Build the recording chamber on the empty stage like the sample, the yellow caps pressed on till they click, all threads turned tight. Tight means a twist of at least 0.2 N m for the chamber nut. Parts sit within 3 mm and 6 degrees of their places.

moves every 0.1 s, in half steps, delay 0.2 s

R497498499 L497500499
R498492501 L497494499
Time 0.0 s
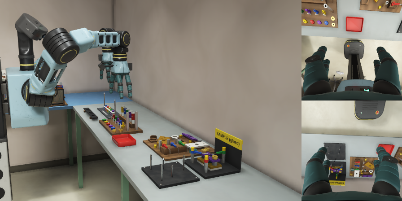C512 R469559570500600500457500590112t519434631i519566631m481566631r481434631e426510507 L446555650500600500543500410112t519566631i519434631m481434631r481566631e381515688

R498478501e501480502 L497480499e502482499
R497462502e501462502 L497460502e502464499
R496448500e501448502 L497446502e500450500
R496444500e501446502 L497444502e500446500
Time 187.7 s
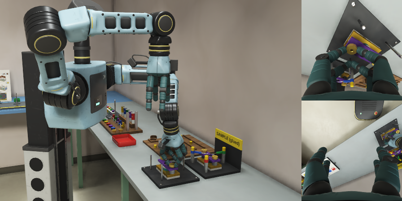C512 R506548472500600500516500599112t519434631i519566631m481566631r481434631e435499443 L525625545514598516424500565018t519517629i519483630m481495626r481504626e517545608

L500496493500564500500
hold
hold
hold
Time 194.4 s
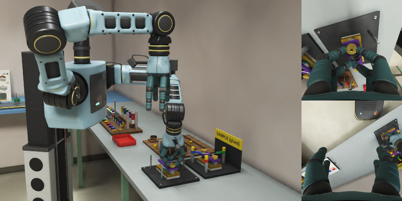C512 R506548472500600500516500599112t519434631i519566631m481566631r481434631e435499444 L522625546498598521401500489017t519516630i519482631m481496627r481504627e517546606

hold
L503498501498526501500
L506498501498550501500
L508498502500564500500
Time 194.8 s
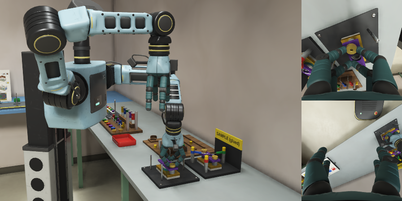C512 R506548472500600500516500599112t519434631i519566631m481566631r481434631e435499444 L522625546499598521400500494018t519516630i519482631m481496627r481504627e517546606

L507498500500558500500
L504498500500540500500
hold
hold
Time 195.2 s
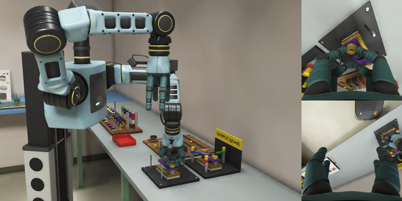C512 R506548472500600500516500599112t519434631i519566631m481566631r481434631e435499443 L523625545505598521403500523018t519516630i519482631m481496627r481504627e517545606

hold
hold
Lt500479490i500532482m500524484r500476484
Lt499500500i500501500m500499500r500499500
Lt500502500i500498500m500498500r500502500
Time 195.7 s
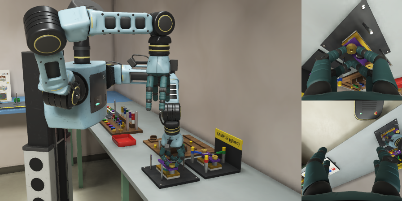C512 R506548472500600500516500599112t519434631i519566631m481566631r481434631e435499443 L524625545507598520405500531018t519516630i519482631m481496627r481504627e517545606

L498498501t500504500i500496500m500496500r500504500
hold
hold
Li500501500m500496501r500504501
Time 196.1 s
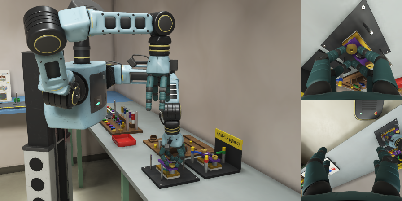C512 R506548472500600500516500599112t519434631i519566631m481566631r481434631e435499443 L524625545507598520405500532024t519520631i519480631m481492628r481507628e517545606

Lt500499500i500501500m500492502r500509502
L498488504m500490503r500510503
L499472506t499500500m500491502r500509502
L499458524499496498500
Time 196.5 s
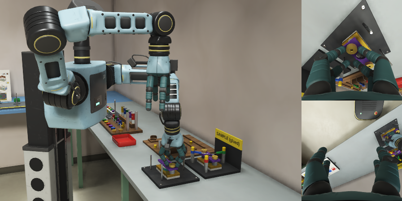C512 R506548472500600500516500599112t519434631i519566631m481566631r481434631e435499443 L524625545506598520405500532026t519521630i519479631m481487629r481513629e517545606

L499452553497492499500
L497462588496488500500t500500501m500498501
L497480614497484502500r500501501
L498498630497482502500
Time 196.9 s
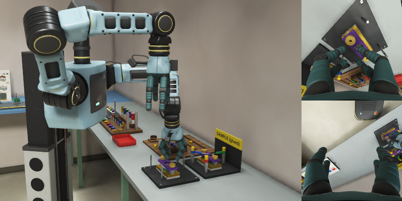C512 R506548471500600500516500599112t519434631i519566631m481566631r481434631e435499443 L524618550507598519404501529026t518521630i519479631m481480630r481520631e517542611

L498508634497480502500
L498512637497480502500e453496627
L495512636497480502500
L495510636497480502500
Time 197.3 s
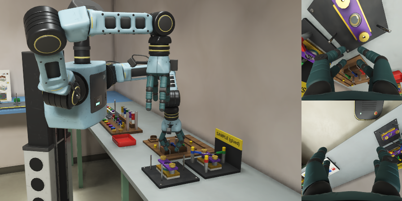C512 R506548472500600500516500599112t519434631i519566631m481566631r481434631e435499443 L524617571504599517402501520025t519521631i519479631m481479631r481521631e513540631

L495510636497480502500
L497512635496478500500
L498512637497478499500
L498512637497480499500
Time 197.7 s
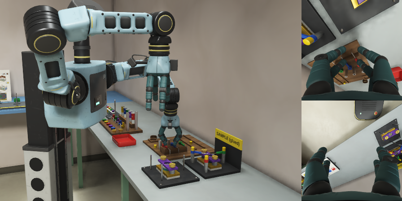C512 R506548472500600500516500599112t519434631i519566631m481566631r481434631e435498443 L523619593501599514400500508025t519521631i519479631m481479631r481521631e502540652

L498512637498480501500
L495510629498482501500
L496510616498482501500
L495508596498486501500
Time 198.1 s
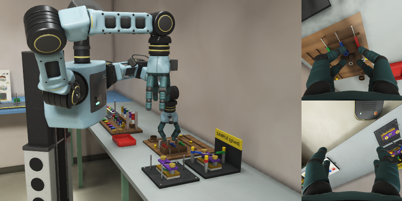C512 R506548472500600500516500599112t519434631i519566631m481566631r481434631e435498443 L523621615500599511400500497025t519521631i519479631m481479631r481521631e484544668

L498506570500490500500
L498504544500494500500
hold
L498500508
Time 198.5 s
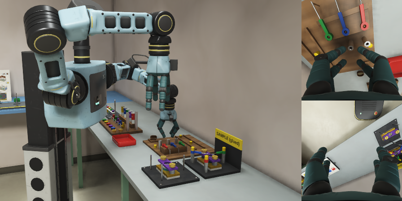C512 R506548472500600500516500599112t519434631i519566631m481566631r481434631e435498443 L523622631499600509401500489025t519521631i519479631m481479631r481521631e470547675

hold
hold
hold
hold
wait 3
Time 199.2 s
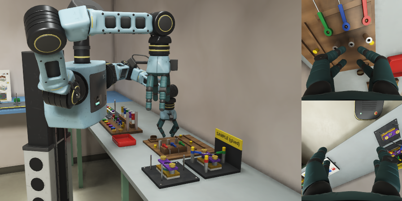C512 R506548472500600500516500599112t519434631i519566631m481566631r481434631e435498443 L523623632498600510401500488025t519521631i519479631m481479631r481521631e468547676

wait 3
L499512498502498499500
L501524497
L501532497
L499530498
L499528498
L497524499
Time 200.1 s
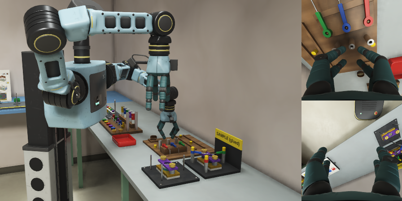C512 R506548472500600500516500599112t519434631i519566631m481566631r481434631e435498443 L523626632499599510401500487025t519521631i519479631m481479631r481521631e470547675

L497516499
hold
hold
hold
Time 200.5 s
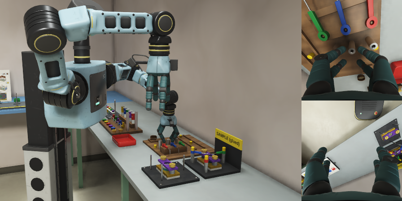C512 R506548472500600500516500599112t519434631i519566631m481566631r481434631e435498443 L523630632499599511401500487025t519521631i519479631m481479631r481521631e471547674

Lt500494500i500505500m500505500r500494500
hold
Lt500494500i500505500m500505500r500494500
Lt500494500i500505500m500505500r500494500
Lt500495500i500505500m500505500r500494500
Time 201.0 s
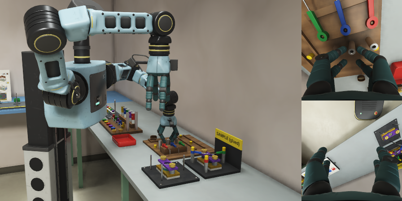C512 R506548472500600500516500599112t519434631i519566631m481566631r481434631e435498443 L523631632499599510401500487019t519517631i519482631m481482631r481517631e471547674

Lt500498500i500505500m500505500
Lt500497498i500504498m500503498r500496498
Lt500493497i500510496m500508497r500492496
Lt500488495i500516493m500513494r500487493
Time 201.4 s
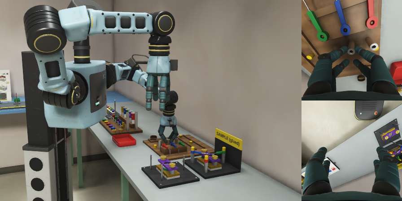C512 R506548472500600500516500599112t519434631i519566631m481566631r481434631e435498443 L523630632499599510401500487012t519513632i519485632m481487631r481511631e471547674

Li500517492m500513494r500487493
L499498498t500488495i500518492r500490495
L499492498
L499482498
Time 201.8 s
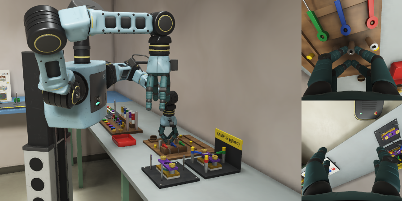C512 R506548472500600500516500599112t519434631i519566631m481566631r481434631e435498443 L523631632499599510401500487010t519511631i519486631m481493629r481505628e471547674

L497468499
L498454497
L491438482
L484430460
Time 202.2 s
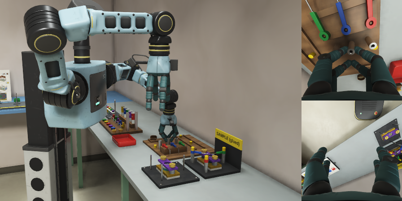C512 R506548472500600500516500599112t519434631i519566631m481566631r481434631e435498443 L523628632499599510401500487009t519511631i519486631m481493629r481505628e471547675

L474440426
Re501500502 L467458400e557478478
L459476381
L458484375
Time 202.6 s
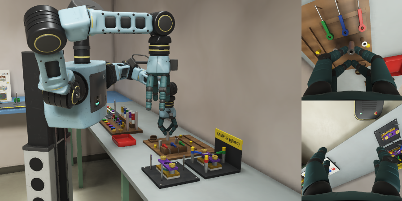C512 R506548472500600500516500599112t519434631i519566631m481566631r481434631e435498443 L521618626499599510401501487009t519511631i519486631m481493629r481505628e470546675

L454486373
L454488373
L454488373e601472414
L456490372
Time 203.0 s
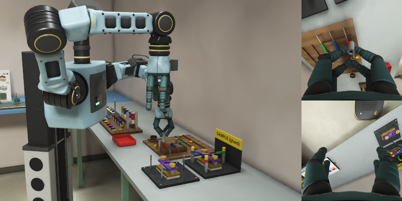C512 R506548472500600500516500599112t519434631i519566631m481566631r481434631e435498444 L515614606499599511401501487009t519511631i519486631m481493629r481505628e485542668

L456490372
L456490372
L458490382
L463490398
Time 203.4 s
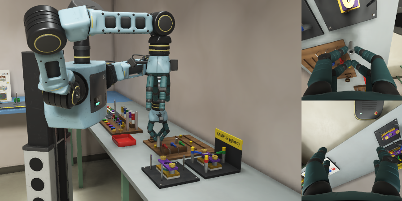C512 R506548472500600500516500599112t519434631i519566631m481566631r481434631e435498444 L508612585499599512401501487009t519511631i519486631m481493629r481505628e502538652

L471492421
L479496445
L488498470
hold
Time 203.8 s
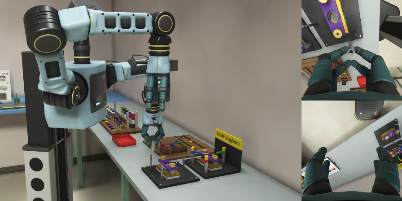C512 R506548472500600500516500599112t519434631i519566631m481566631r481434631e435498444 L502611567499599511401501487009t519511631i519486631m481493629r481505628e512537634

hold
hold
hold
hold
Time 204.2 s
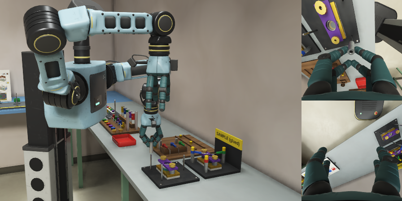C512 R506548472500600500516500599112t519434631i519566631m481566631r481434631e435498444 L501611563499599511401500487009t519511631i519486631m481493629r481505628e513537630

hold
L497506502499500498500
L496514500500500496500e502498496
L496518500
L497516502
L497518502499500498500
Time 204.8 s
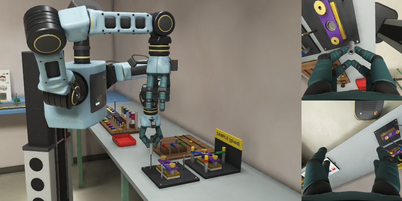C512 R506548472500600500516500599112t519434631i519566631m481566631r481434631e435498444 L500612563500599510401501487009t519511631i519486631m481493629r481505628e513537630

L498522501
L498534501
L499542503
L499550503
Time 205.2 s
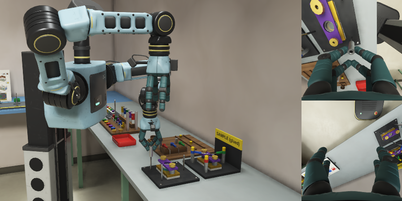C512 R506548472500600500516500599112t519434631i519566631m481566631r481434631e435498444 L500616563501599510401502487009t519511631i519486631m481493629r481505628e513538630

L498550501
L498550501
L498546501
L498538501
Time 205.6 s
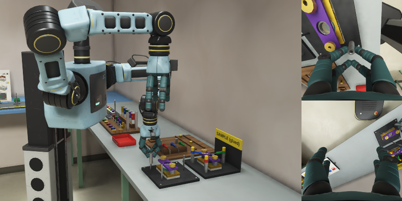C512 R506548472500600500516500599112t519434631i519566631m481566631r481434631e435498444 L500624563501599510401502487009t519511631i519486631m481493629r481505628e514542628

L498526501
L498514501
hold
Lt500490496
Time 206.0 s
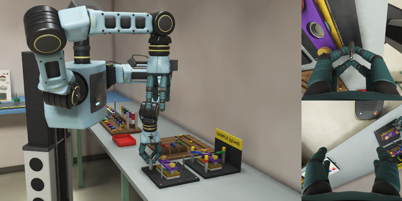C512 R506548472500600500516500599112t519434631i519566631m481566631r481434631e435498444 L500630563501599510401502487009t519511631i519486631m481493629r481505628e515546627

hold
hold
Lt500495498i500509497m500505498r500495498
Lt500499500i500499500m500501500r500501500
Lt500502500i500498500m500498500r500502500
Lt500504500i500496500m500496500r500504500
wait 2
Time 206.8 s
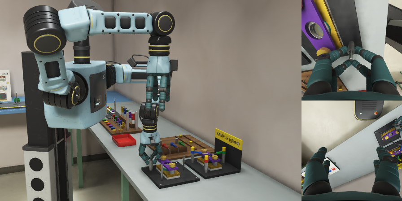C512 R506548472500600500516500599112t519434631i519566631m481566631r481434631e435498444 L500630563501600510401502487013t519513631i519484631m481492629r481507629e515546627

Li500501500m500497501r500504501
hold
L499488503i500501500
L499470503m500498501r500503501
L501446509500498500500m500497501r500503501
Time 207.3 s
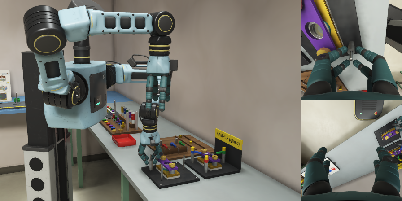C512 R506548472500600500516500599112t519434631i519566631m481566631r481434631e435498444 L500630563501599510401502487017t519516631i519483631m481488630r481511629e515546627

L506426520t500501500m500497501r500504501
L517418541500496500500m500497501r500503501
L527426568500494500500e463456583
L539450594501490502500r500502501
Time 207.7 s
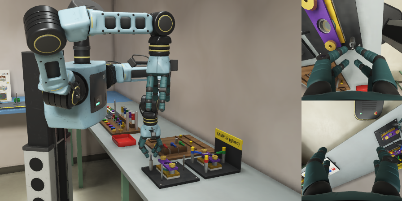C512 R506548472500600500516500599112t519434631i519566631m481566631r481434631e435498444 L501621565501600510401502486017t519516631i519483631m481486630r481514630e514542630

L547478610501488502500m500499500
L551500620501488502500
L553512623501488502500
L554518625503488501500
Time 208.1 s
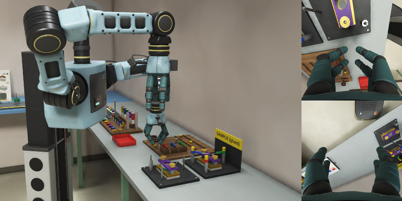C512 R506548472500600500516500599112t519434631i519566631m481566631r481434631e435498444 L508613580500600509402502481017t519517631i519483631m481484631r481516631e506537646

L554520625503486501500
L554522625503486501500
L552522626503488501500
L552522626503488501500
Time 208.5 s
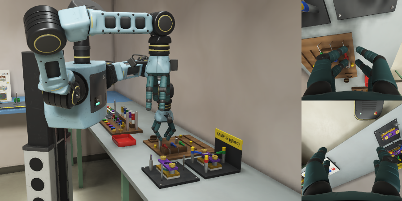C512 R506548472500600500516500599112t519434631i519566631m481566631r481434631e435498444 L517616600498600509403501474017t519517631i519483631m481484631r481516631e493540662

L552522626503488501500
L551520620502488499500
L546518608502488499500
L537514588502490499500
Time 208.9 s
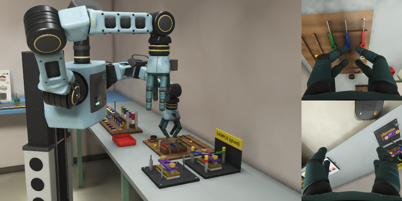C512 R506548472500600500516500599112t519434631i519566631m481566631r481434631e435498444 L526620620497600509405500467017t519517631i519483631m481484631r481516631e480544670

L525510565
L514506541
L507502522502498499500
hold
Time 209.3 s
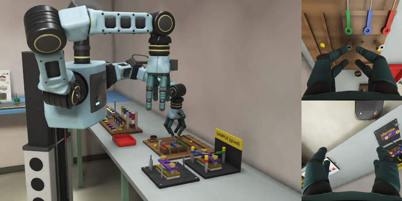C512 R506548472500600500516500599112t519434631i519566631m481566631r481434631e435498444 L532622634496600509407500463017t519517631i519483631m481484631r481516631e475546673

hold
hold
hold
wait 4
L498500497
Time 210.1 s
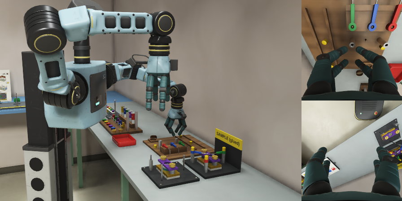C512 R506548472500600500516500599112t519434631i519566631m481566631r481434631e435498444 L533622636496599510408500462017t519517631i519483631m481484631r481516631e474546673

hold
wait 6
Lt500503500i500497500m500497500r500503500
hold
hold
